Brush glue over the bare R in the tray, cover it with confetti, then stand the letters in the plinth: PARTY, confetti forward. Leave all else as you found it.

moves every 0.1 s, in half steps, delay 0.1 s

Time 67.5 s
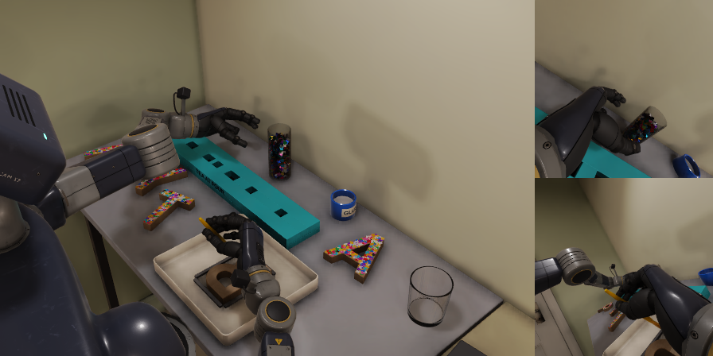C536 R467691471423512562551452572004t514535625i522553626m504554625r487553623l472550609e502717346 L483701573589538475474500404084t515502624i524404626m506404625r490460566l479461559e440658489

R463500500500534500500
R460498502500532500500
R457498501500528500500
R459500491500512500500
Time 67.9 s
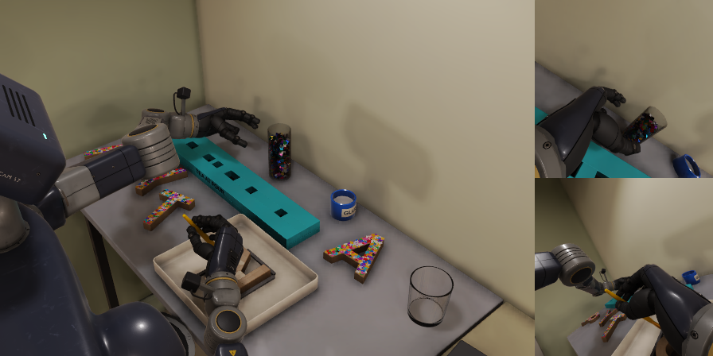C536 R459691472440511579567452557004t515535625i522554626m504554625r487553622l472550609e491724345 L483702573589538475474500404084t515502624i524404626m506404625r490460566l479461559e440658489

R465496482500494500500
R482480482498490501500e550478505
R503466486498490501500e579462513 L501498497
R541472494500484500500i498491497r501498499e574456502
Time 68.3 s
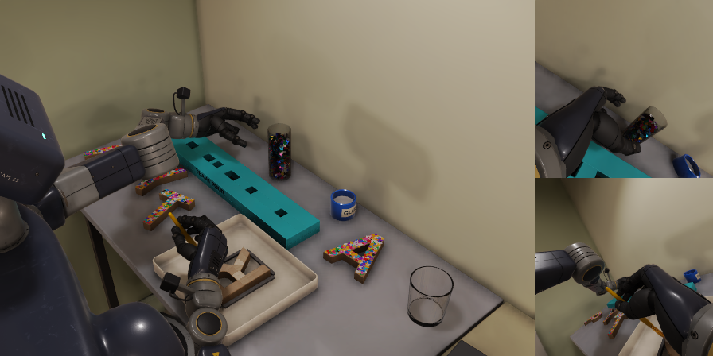C536 R455687469437512576564453561004t516535625i522555626m504553625r487550621l472550609e498720346 L483702573589538475474500404084t515502624i524404626m506404625r490460566l479461559e440658489

R578488500503478501500
R601496499503474501500e540466481
R606498499500474500500e534472494
R597500499500476500500e528478506
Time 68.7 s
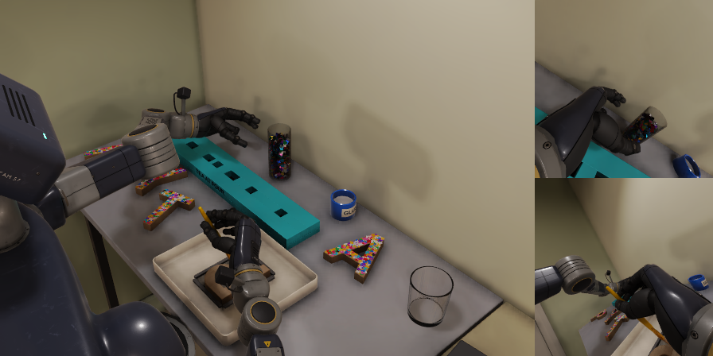C536 R475685469424512564552452571004t516535625i521555626m504553625r488550621l472550609e509712343 L483702573589538475474500404084t515502624i524404626m506404625r490460566l479461559e440658489

R577504498500480500500e521484515
R542516496500488500500
R510528492
R489522485
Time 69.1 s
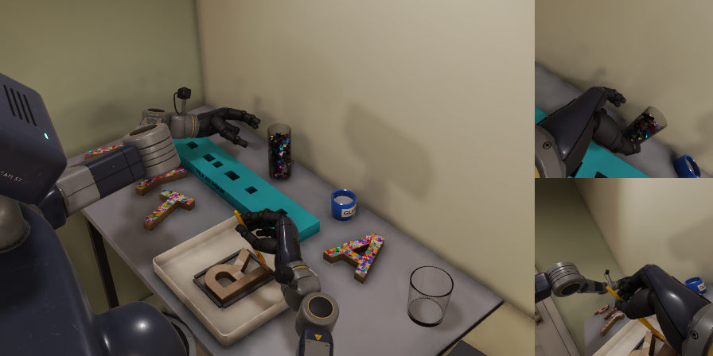C536 R486689468418511555545453576004t516535625i521555626m504553625r488550621l472550609e510711344 L483702573589538475474500404084t515502624i524404626m506404625r490460566l479461559e440658489

R478512479
R472508475
R467504473
R462500470
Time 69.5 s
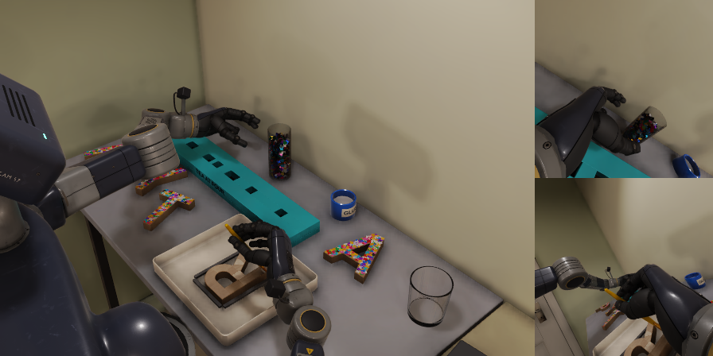C536 R480691463418512556545452576004t515535625i521554626m504554625r487553622l472550609e506713339 L483702573589538475474500404084t515502624i524404626m506404625r490460566l479461559e440658489

R461498469
R461500469500498500500
R462500470
R464500470e479506474
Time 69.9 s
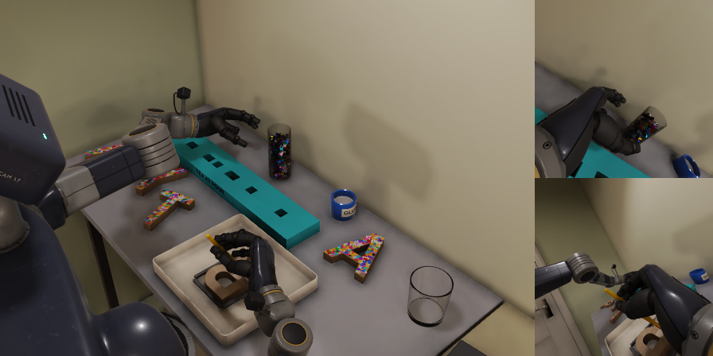C536 R472691456418512556544452576004t515535625i521554626m504554625r487553622l472550609e502713333 L483701573589538475474500404084t515502624i524404626m506404625r490460566l479461559e440658489

R464500470e476504473
R464498470
R464498470
R467494473
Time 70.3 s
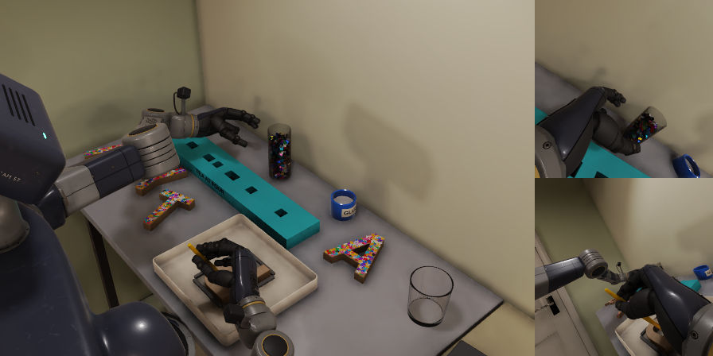C536 R464691450418511555544452576004t515535625i521554626m504554625r487553622l472550609e497714326 L483701573589538475474500404084t515502624i524404626m506404625r490460566l479461559e440658489

R470484475
R482464483
R492448490
R496450495
